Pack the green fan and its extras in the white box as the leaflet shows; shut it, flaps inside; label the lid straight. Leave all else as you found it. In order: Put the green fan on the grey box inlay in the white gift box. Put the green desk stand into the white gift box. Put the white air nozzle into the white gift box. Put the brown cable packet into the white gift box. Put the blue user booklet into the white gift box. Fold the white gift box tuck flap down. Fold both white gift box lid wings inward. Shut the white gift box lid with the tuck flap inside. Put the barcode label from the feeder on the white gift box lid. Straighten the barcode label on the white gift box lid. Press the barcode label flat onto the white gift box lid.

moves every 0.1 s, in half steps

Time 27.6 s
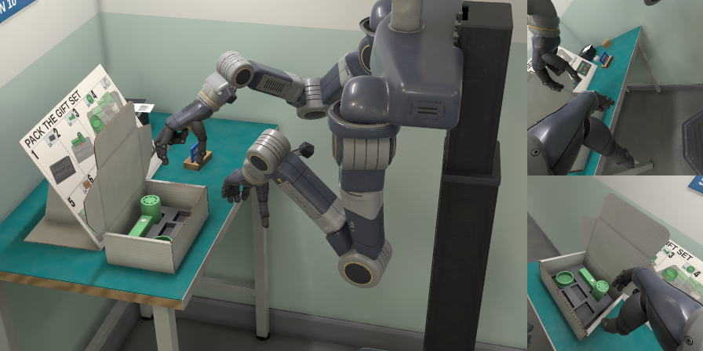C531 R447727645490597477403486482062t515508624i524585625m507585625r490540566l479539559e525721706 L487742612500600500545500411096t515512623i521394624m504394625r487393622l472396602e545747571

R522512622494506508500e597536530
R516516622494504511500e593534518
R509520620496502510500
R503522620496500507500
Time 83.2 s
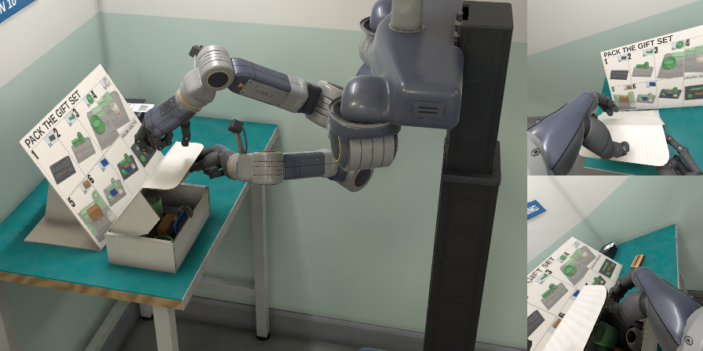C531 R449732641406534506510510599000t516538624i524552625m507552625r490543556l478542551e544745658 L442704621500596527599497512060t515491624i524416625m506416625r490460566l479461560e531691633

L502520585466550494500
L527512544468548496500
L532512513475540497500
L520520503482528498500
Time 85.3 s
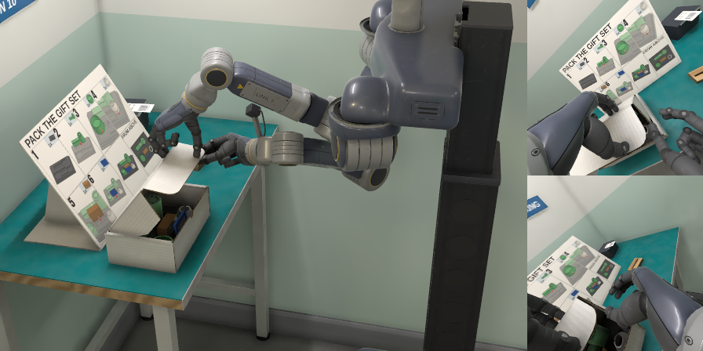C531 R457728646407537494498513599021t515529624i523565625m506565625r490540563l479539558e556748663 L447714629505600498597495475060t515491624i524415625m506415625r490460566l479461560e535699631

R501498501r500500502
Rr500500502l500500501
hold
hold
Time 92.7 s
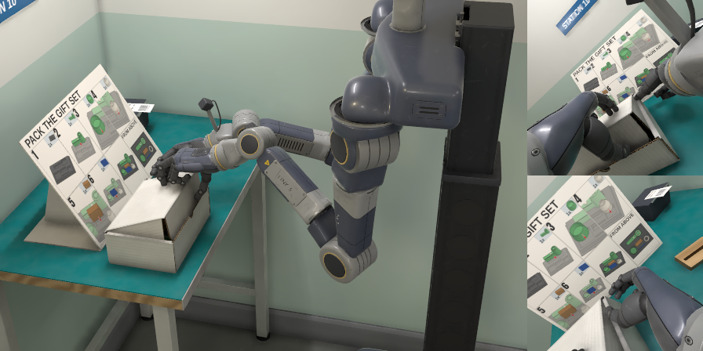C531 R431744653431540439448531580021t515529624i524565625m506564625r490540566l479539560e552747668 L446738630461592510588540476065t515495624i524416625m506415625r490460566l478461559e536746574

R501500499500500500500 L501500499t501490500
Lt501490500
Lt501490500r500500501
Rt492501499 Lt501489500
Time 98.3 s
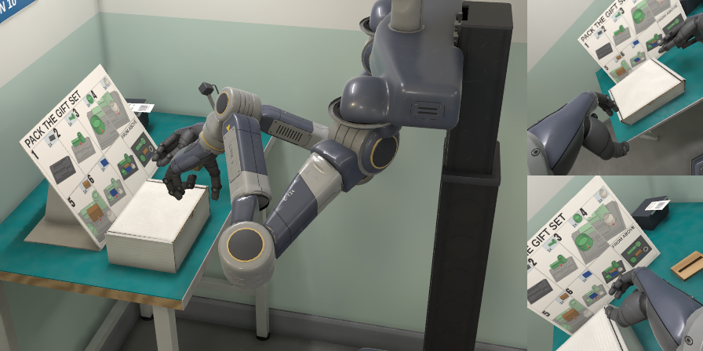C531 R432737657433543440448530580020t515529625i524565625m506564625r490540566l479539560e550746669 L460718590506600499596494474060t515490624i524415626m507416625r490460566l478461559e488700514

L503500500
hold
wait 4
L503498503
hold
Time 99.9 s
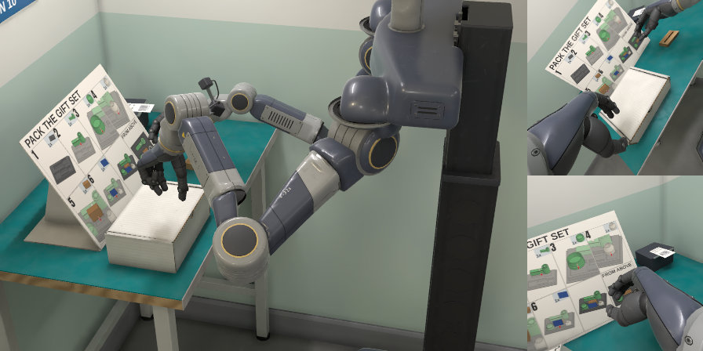C531 R427737686436560452434488574016t515532624i524563625m506563625r490540566l479539559e546744675 L444720597510599492571487431045t515482624i524422625m507423625r490460566l479461559e484699518

R512516612549464502500 L433526560493560501500t500502500m500499500r500499500l500500501e452478559
R519516610549462502500 L429530550493560499500m500498500r500500501e453476563
R518516609551462503500 L429532533493556499500e459480566
R506512606555470507500 L449530517496548499500
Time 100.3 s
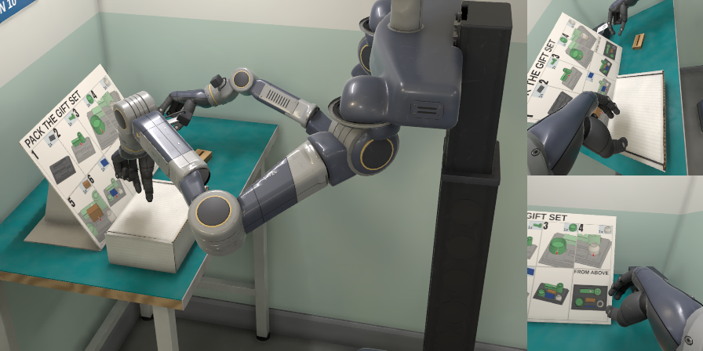C531 R430741711447576462417464543017t515531624i524563625m506563625r490540566l478539560e543741688 L428727608506598482534481408046t515484624i524423626m507423625r490460566l478461560e474694532

R494508605558482513500 L476524504496536499500
R481504600558494522500 L493514499497520500500
R471500596556502526500
R470498580547508524500
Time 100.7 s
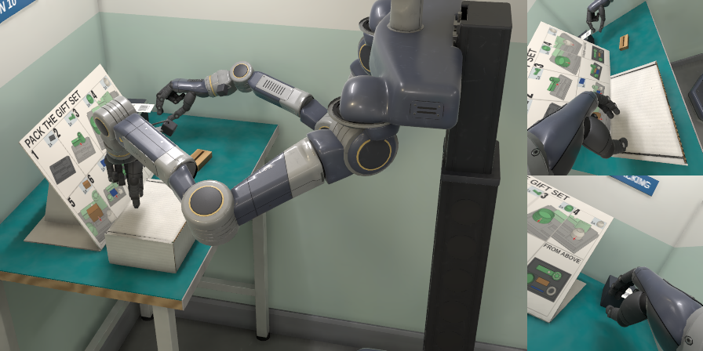C531 R425743735438578491422440517017t515531624i524563625m506563625r490540566l478539560e540736696 L424730608504598480517479404046t515484624i524423626m507423625r490460566l478461560e472694537

R470500561535510521500
R476508541524510516500
R483512523514506509500
R491506508507504504500
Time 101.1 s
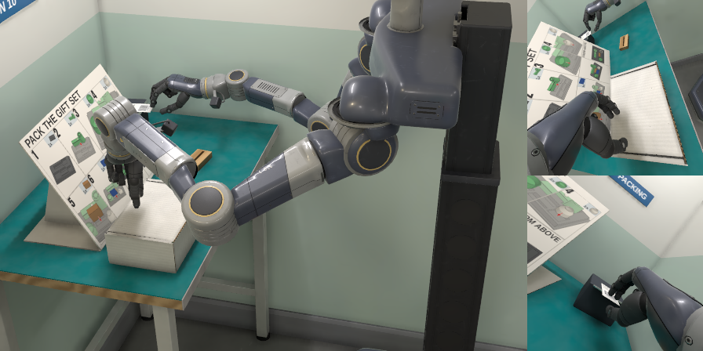C531 R419744747429570509430429509017t515531624i524563625m506563625r490540566l478539560e535734696 L424730608504598480517479404046t515484624i524423626m507423625r490460566l478461560e472694537

R499500501
hold
hold
hold
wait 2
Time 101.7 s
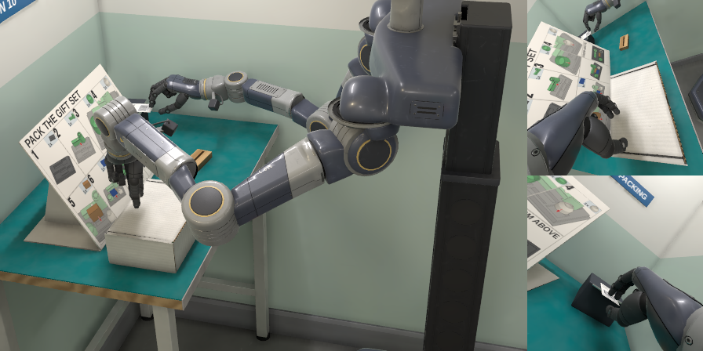C531 R418744747429570511431428509017t515531624i524563625m506563625r490540566l478539560e535734696 L424730608504598480517479404046t515484624i524423626m507423625r490460566l478461560e472694537

L501500496
hold
L501498499
hold
R501498499t500501500
R494500500i500499500
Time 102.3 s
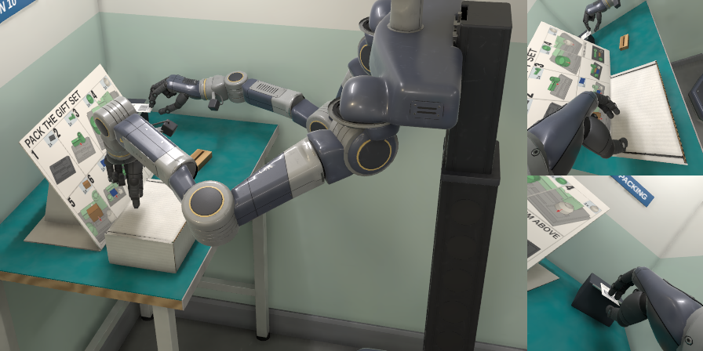C531 R418745747429570511431428509017t515531624i524563625m506563625r490540566l478539560e535734696 L424730608504598480517479404046t515484624i524423626m507423625r490460566l478461560e472694536

R487502499
R484500498
R483498500500498500500
R483496500
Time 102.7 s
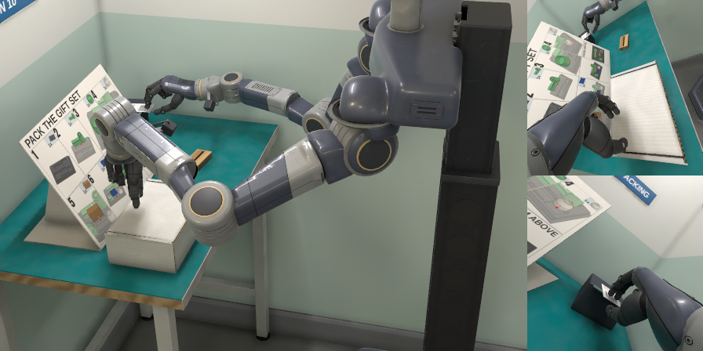C531 R415745747429570510431428509016t515532624i524562625m506563625r490540566l478539560e532732697 L424730608504598480517479404046t515484624i524423626m507423625r490460566l478461560e472694536

R484496501
R492496500
hold
hold
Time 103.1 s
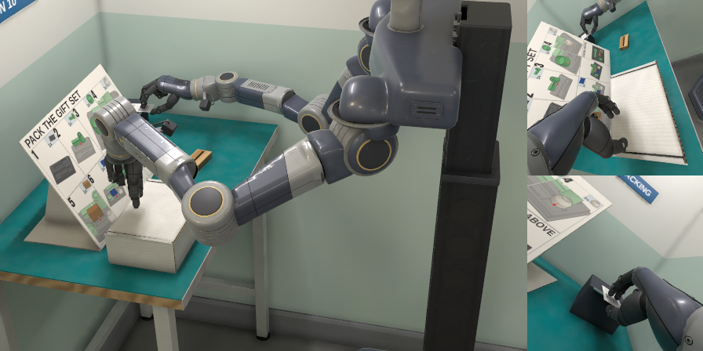C531 R412745747429570510431428509016t515532624i524562625m506563625r490540566l478539560e530730698 L424730608504598480517479404046t515484624i524423626m507423625r490460566l478461560e472694536

hold
hold
R503496500501500501500t500504500i500496500m500496500
Rt500505500i500495500
R501496499500500503500i500495500m500495500
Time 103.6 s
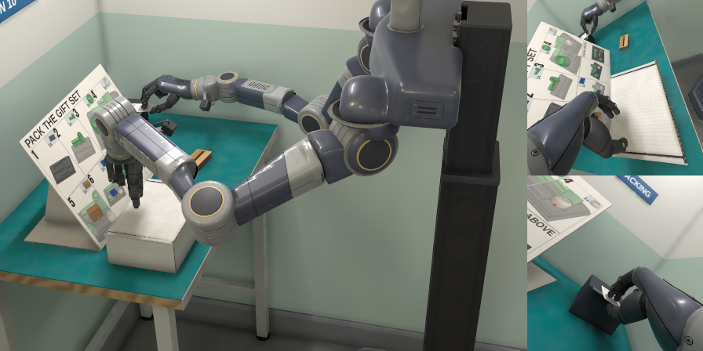C531 R412745748429569510431428508010t515535624i524559625m506560625r490540566l478539560e530730698 L424730608504598480517479404046t515484624i524423626m507423625r490460566l478461560e472694536

Rt500504500i500495500m500495500
R503494497500500503500t500504500i500495500m500495500
Rt500504500i500495500m500495500
R501496499500500503500t500505500i500499500m500495500
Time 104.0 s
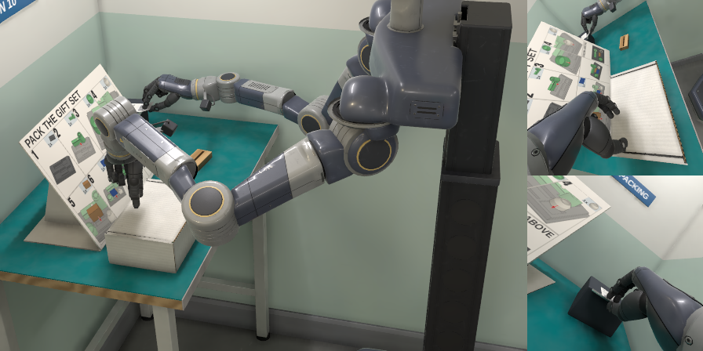C531 R412744747427568510433426508001t515539625i524554626m507554626r490540566l478539560e530730697 L424730608504598480517479404046t515484624i524423626m507423625r490460566l478461560e472694536

R501496499500500503500t500502499i499498499m500499499
Rt501506498i499496498m499498498r500500498l501500498
Rt501507497i499495498m499497497r500500497
Rr500500497l501500497
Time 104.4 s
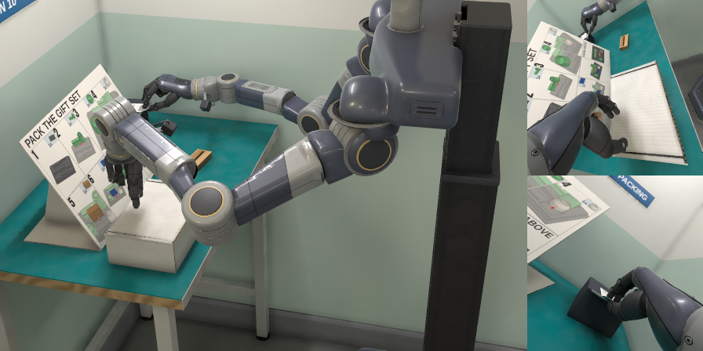C531 R412744747426567510434426508000t515540624i524554625m506554625r490540564l479539558e529730697 L424730608504598480517479404046t515484624i524423626m507423625r490460566l478461560e472694536

Rm500496499r500500497
R504496499i499495499r500500497l500500497
R504488499501500504500r500500497
R503480500501500507500r500500497l500501498
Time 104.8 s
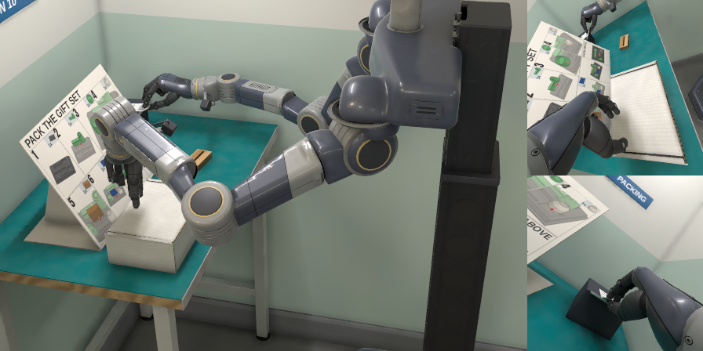C531 R412742747425565511435424508000t515541624i524552626m506553625r490540560l479539555e529731697 L424730608504598480517479404046t515484624i524423626m507423625r490460566l478461560e472694536

R501474499r500501498l500501498e500496506
R499470499r500501498e503494511
R503470500t500503499i499499499m500499499r500501499l500501499e503496509
R507470499r500501500e506498506
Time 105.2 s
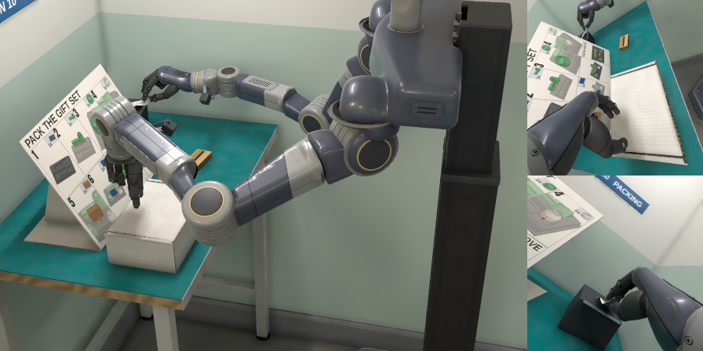C531 R412736748424565511436424508000t515541624i523552625m506553625r490541558l478541553e530730698 L424730608504598480517479404046t515484624i524423626m507423625r490460566l478461560e472694536

R514470497l500500501e511502506
R518466496i500498499e516504504
R528462495e520508503
R534464495e524510502
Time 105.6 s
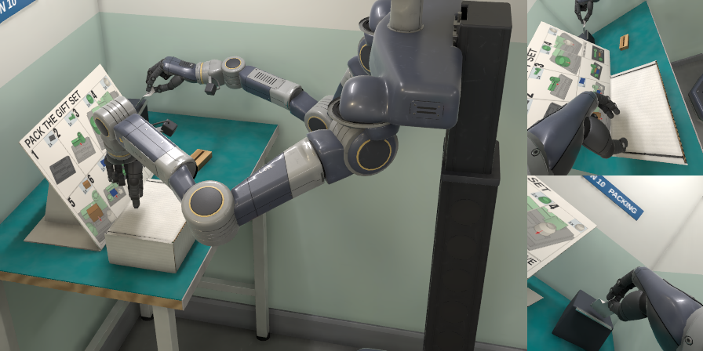C531 R417729747424565511436424508000t515541623i524552625m506553625r490542559l478540554e534732699 L424730608504598480517479404046t515484624i524423626m507423625r490460566l478461560e472694536

R524478496e516506502
hold
R501496499 L501500499
hold
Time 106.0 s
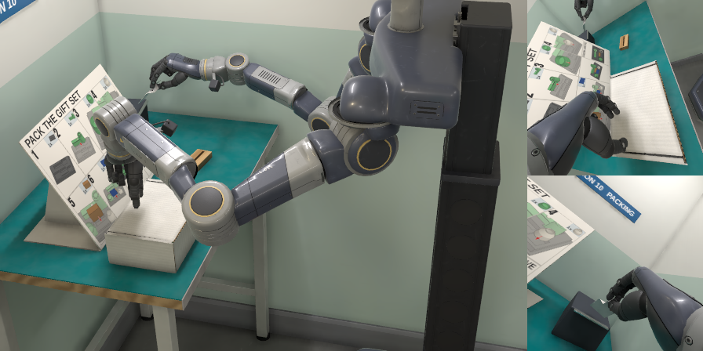C531 R419728747425565511436424508000t515541623i524552625m506553625r490542559l478540554e536733699 L424730608504598480517479404046t515484624i524423626m507423625r490460566l478461560e472694536

hold
hold
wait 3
R503496500
hold
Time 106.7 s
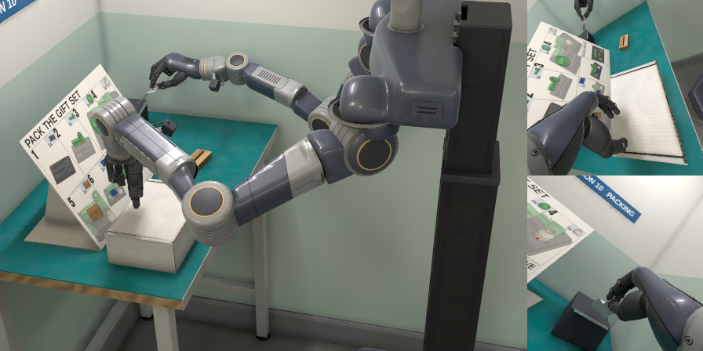C531 R419727747424565511436424508000t515541623i524552625m506553625r490542559l478540554e536732699 L424730608504598480517479404046t515484624i524423626m507423625r490460566l478461560e472694536

hold
hold
R504468482501500501500
R510440462
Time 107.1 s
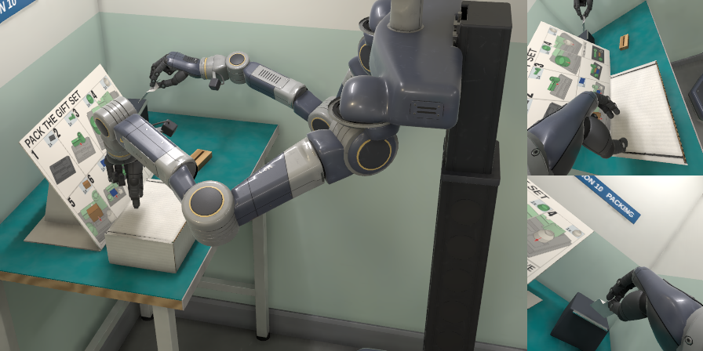C531 R419725746424564511436423508000t515541623i524552625m506553625r490542559l478540554e537733699 L424730608504598480517479404046t515484624i524423626m507423625r490460566l478461560e472694536

R517444429501502501500
R522462400501502501500
R523478384503500503500
R525488383504500501500i499497499m500497498
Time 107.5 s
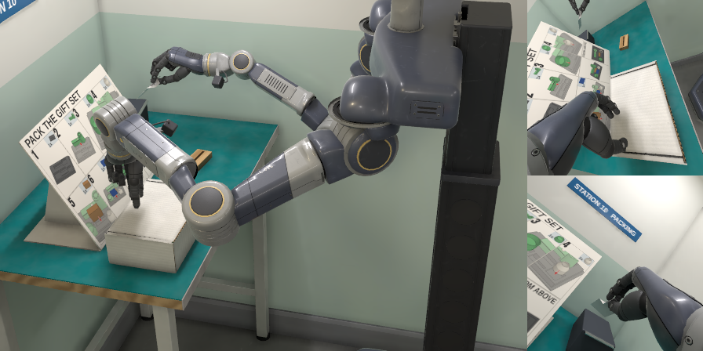C531 R423716726424563513437423507000t515542623i524552625m506553625r490542559l478540554e541739691 L424730608504598480517479404046t515484624i524423626m507423625r490460566l478461560e472694536

R523494384t501504499
R525496386501502501500l500501499
R526498384501502501500r499501499
R526500384503502500500
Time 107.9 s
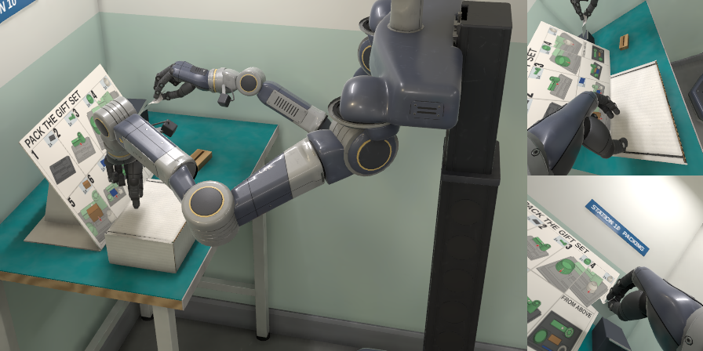C531 R428715700423562514438422506000t515542624i524552625m506552624r490542559l478541553e548745676 L424730608504598480517479404046t515484624i524423626m507423625r490460566l478461560e472694536

R525502386503502500500l501500499
R525508386500502500500
R523518390496506499500
R521528390493508496500
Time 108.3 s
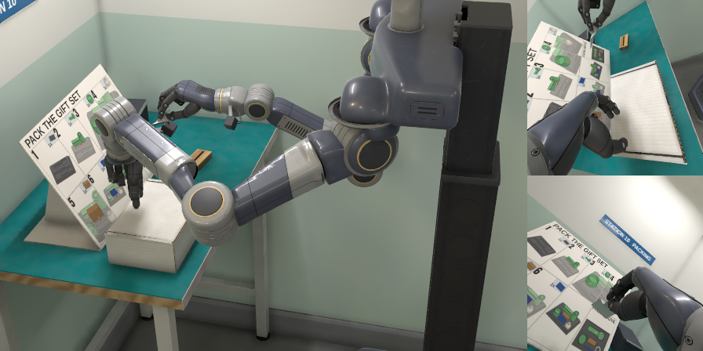C531 R433716678424563516438422507000t515542624i524552625m506552624r490542558l479541552e555747667 L424730608504598480517479404046t515484624i524423626m507423625r490460566l478461560e472694537

R513528388494508497500
R508524388496506499500
R504522387497504500500
R504518387
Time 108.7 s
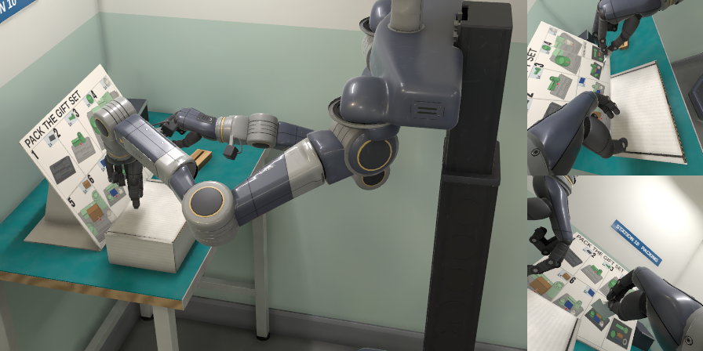C531 R436723650426565518437424514000t515542624i524552625m506552624r490542558l479541552e555747664 L424730608504598480517479404046t515484624i524423626m507423625r490460566l478461560e472694537

R505516385499502501500
R505514388
R505512402501502501500
R505512422501502501500
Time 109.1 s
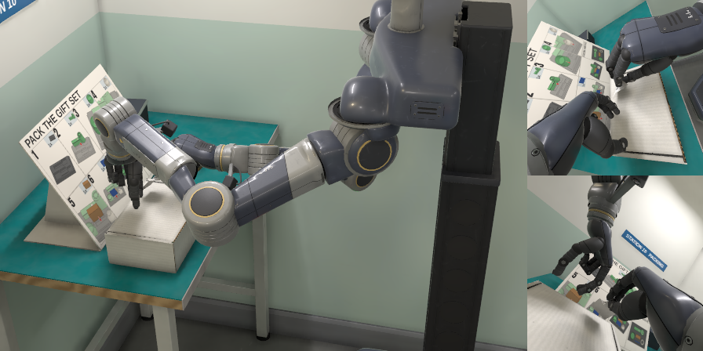C531 R436727626426564519438423515000t515542624i524552625m506552624r490542558l479541552e546746660 L424730608504598480517479404046t515484624i524423626m507423625r490460566l478461560e472694537

R505514448501502501500
R504516470501504501500
R503510486t500503499m500498499
Rt500502500i499498500m500499500l500500501
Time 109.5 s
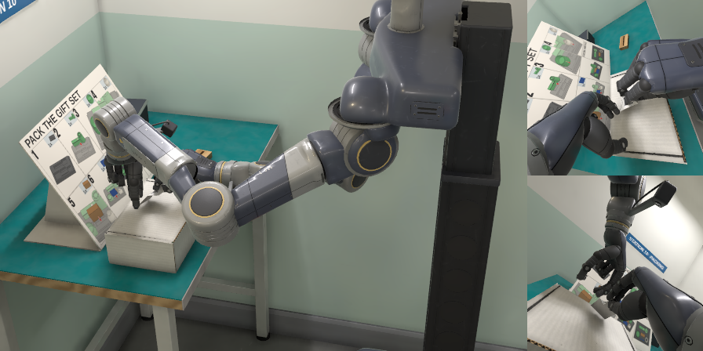C531 R437730618425563521439422516000t515542624i524552625m506552624r490542558l479541552e543744657 L424730608504598480517479404046t515484624i524423626m507423625r490460566l478461560e472694537

Rr500499501
Rl500499501
Ri500498499
hold
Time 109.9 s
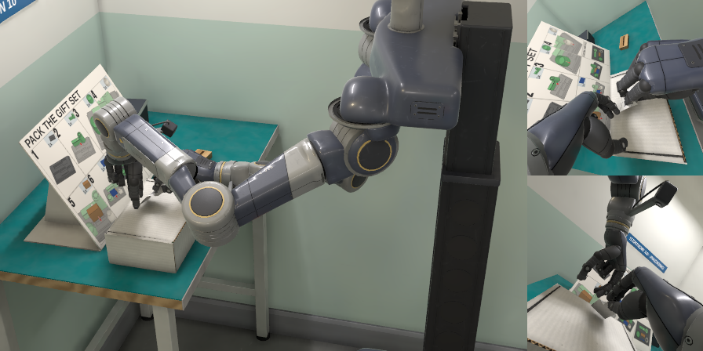C531 R437730618425563521439423516000t514541624i523552626m507553625r490541559l478540553e543744657 L424730608504598480517479404046t515484624i524423626m507423625r490460566l478461560e472694537

R503500503
R501502504
hold
hold
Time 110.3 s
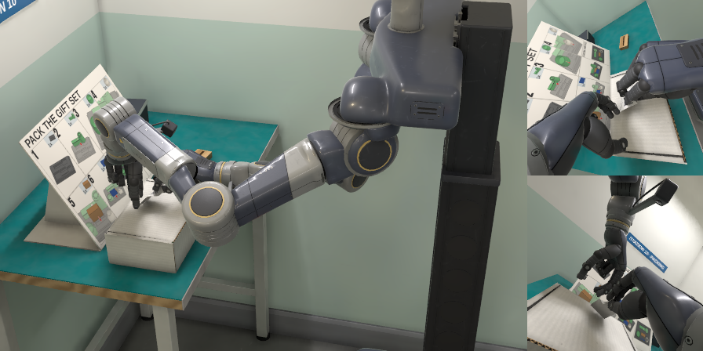C531 R437730618425563521439423516000t514541624i524552625m507553625r490541559l478540553e543745658 L424730608504598480517479404046t515484624i524423626m507423625r490460566l478461560e472694536

hold
R504498499508490500500
R504498499517482500500
R504498501518480499500
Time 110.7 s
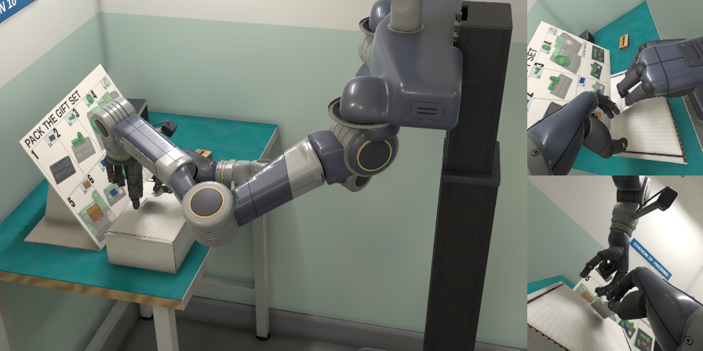C531 R437730618424562520438422504000t515541624i524552625m507553625r490541559l478540553e545745659 L424730608504598480517479404046t515484624i524423626m507423625r490460566l478461560e472694536

R504496501517480500500
R504496501511486500500
hold
hold
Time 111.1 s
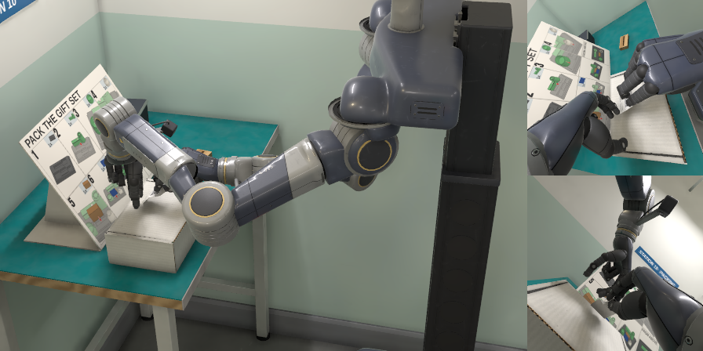C531 R437730617423561518437422493000t515541624i524552625m507553625r490541559l478540553e548746661 L424730608504598480517479404046t515484624i524423626m507423625r490460566l478461560e472694537

hold
R501510499501500501500 L503500503
R503520497503498503500 L506504506
R506518497 L510510510
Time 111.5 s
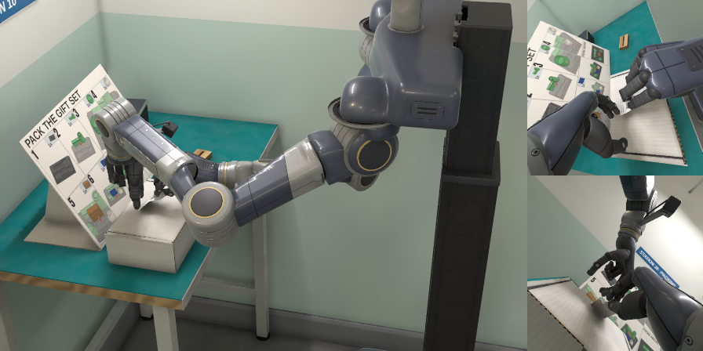C531 R437733617422560518438422492000t515541624i524552625m507553625r490541559l478540553e549746661 L425731608504598480517479404046t515484624i524423626m507423625r490460566l478461560e472694537

R508514500 L514514514
R513516499t501503499r500500501l501500501 L515518516
R514516497 L517520514
R514516497 L517520511
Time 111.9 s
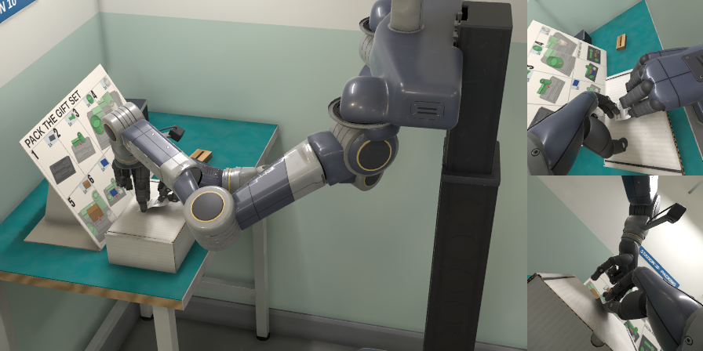C531 R439736617422560518438422492000t515541624i524552625m507553625r490541560l479540554e551747662 L428735612504598480517479404046t515484624i524423626m507423625r490460566l478461560e473697537

R514516497 L517520509
R511514497 L513518507
R507508499 L508516506
R504504501 L506512503
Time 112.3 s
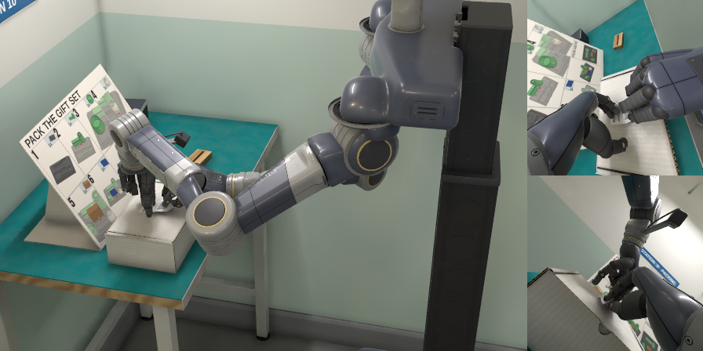C531 R441739616422560518438422492000t515541624i524552625m507553625r490541560l479540554e553747663 L430740613504598480517479404046t515484624i524423625m507423625r490460566l478461560e474700537

L506510500
hold
Li500499500
hold
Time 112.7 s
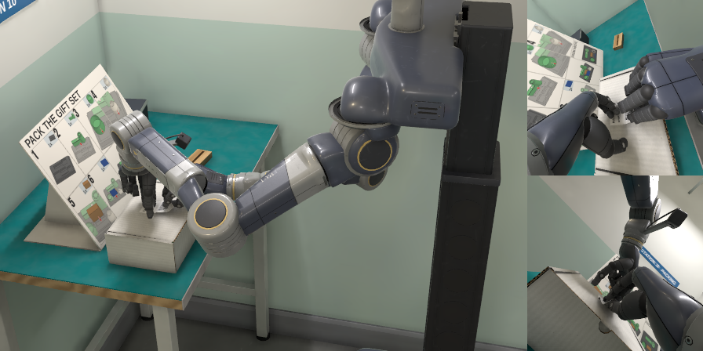C531 R441739616422560518438422492000t515541624i524552625m507553625r490541560l479540554e554747663 L430740613504598480517480404046t515484624i524424625m507423625r490460566l478461560e475701537

hold
Rt501501500i500499500 Li500498500
Rt500499500i500501500m500499500
Rt500498500i500502500m500502500 Li500498501
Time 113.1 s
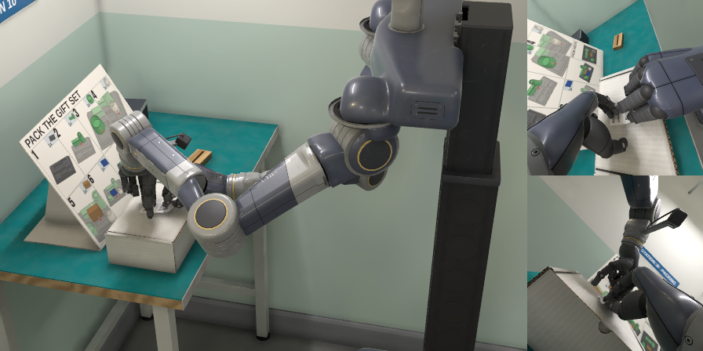C531 R441739616422560518438422492000t515541624i524552625m507553625r490541560l479540554e554747663 L430740613504598480517480404046t515484624i523423625m507423625r490460566l478461560e475701537

Rt500497500i500503500m500503500 Lm500500501
Rt500496500i500504500m500505500 Li501498501
Rt500492500i500509500m500508500r500500502l500500501 L501504499
Rt500487500i500511500m500511500r500499503l500499502 Li501497500
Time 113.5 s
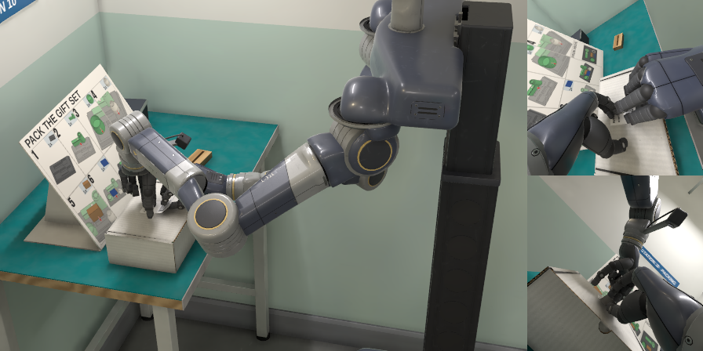C531 R441739616422560518438422492010t515534624i524559625m507560625r490541561l478540555e554747663 L430740613504598480517480404046t515484624i524424626m507423625r490460566l478461560e475701537

Rt499487499i500509500r500498503l501498503
Rt499489499r500499503l501499503
hold
Rr500500502 Lm500498500
